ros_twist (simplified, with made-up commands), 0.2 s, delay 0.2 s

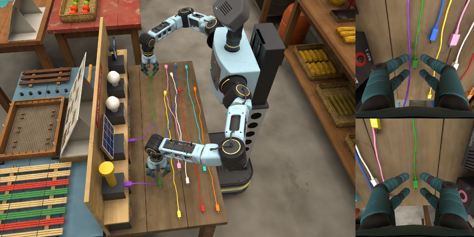R 431 -278 70, 0 0 -100, 100 -4 0, 21, tips 19 -19 131, 19 19 131, -19 19 131, -19 -19 131. L 421 385 69, 0 0 -100, -100 -6 0, 21, tips 19 19 131, 19 -19 131, -19 -19 131, -19 18 131. Base. Camera 390 993 1229, -6 -61 -79, -100 10 0

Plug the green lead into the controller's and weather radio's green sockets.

right_twist: {linear: {x: 0.000, y: 0.000, z: 0.000}, angular: {x: 0.00, y: 0.00, z: 0.00}}
right_gripper: {position: 0.021}
right_thumb: {thumb_x: 0.000, thumb_y: 0.000, thumb_z: 0.000}
right_index: {index_x: 0.000, index_y: 0.000, index_z: 0.000}
right_middle: {middle_x: 0.000, middle_y: 0.000, middle_z: 0.000}
right_ring: {ring_x: 0.000, ring_y: 0.000, ring_z: 0.000}
left_twist: {linear: {x: -0.009, y: 0.003, z: -0.085}, angular: {x: 0.04, y: -0.01, z: -0.09}}
left_gripper: {position: 0.022}
left_thumb: {thumb_x: 0.000, thumb_y: 0.000, thumb_z: 0.000}
left_index: {index_x: 0.000, index_y: 0.000, index_z: 0.000}
left_middle: {middle_x: 0.000, middle_y: 0.000, middle_z: 0.000}
left_ring: {ring_x: 0.000, ring_y: 0.000, ring_z: 0.000}
cmd_vel: {linear: {x: 0.000, y: 0.000}, angular: {z: 0.00}}
